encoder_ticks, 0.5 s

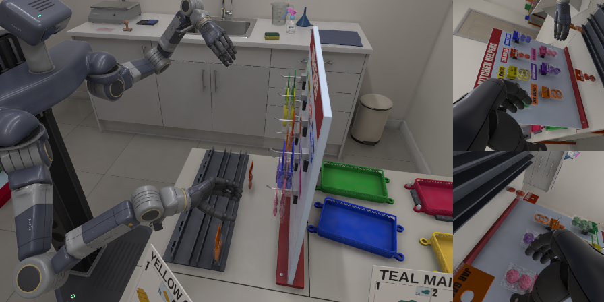R joints 55 51 -68 101 64 -42 -89, 614 -153 158, 93 -2 -36, 2 100 -1, 63, tips 15 8 125, 21 85 126, 4 86 125, -13 87 122, -27 88 109. L joints 71 91 -40 82 -70 85 120, 501 341 382, 60 0 -80, -30 93 -22, 64, tips 15 -7 125, 21 -86 126, 4 -86 125, -12 -86 122, -27 -89 109. Torso joints 450. Base. Camera 705 -726 788, -15 78 -60, 98 18 0
2677,2628,1274,3197,2775,1575,1034,63,15,8,125,21,85,126,4,86,125,-13,87,122,-27,88,109,2855,3085,1599,2984,1249,3020,3410,64,15,-7,125,21,-86,126,4,-86,125,-12,-86,122,-27,-89,109,450,0,0,2048

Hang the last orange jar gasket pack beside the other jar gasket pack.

2965,2463,1139,3282,2889,1529,780,63,15,8,125,21,86,125,4,86,125,-13,87,122,-27,88,109,2854,3085,1598,2983,1248,3019,3410,63,15,-7,125,21,-86,126,4,-85,125,-12,-87,122,-27,-89,109,450,0,0,2048
